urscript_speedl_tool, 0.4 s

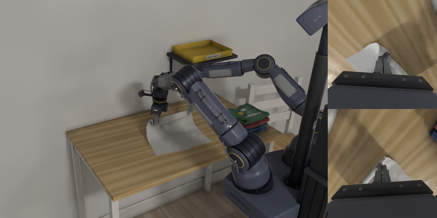R 152 881 1669, -9 98 15, 96 12 -24, 2. L -20 887 1551, -10 98 15, 24 -12 96, 2. Base. Camera 985, 1 47 88, 100 -2 0

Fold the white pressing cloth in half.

speedl(in_tool([-0.067, 0.053, -0.012, 0.01, -0.01, 0.07]), a=5) # right
rq_move(255) # right
speedl(in_tool([-0.035, -0.041, 0.015, -0.02, 0.01, 0.08]), a=5) # left
rq_move(243) # left
set_base([0.000, 0.000, 0.000])
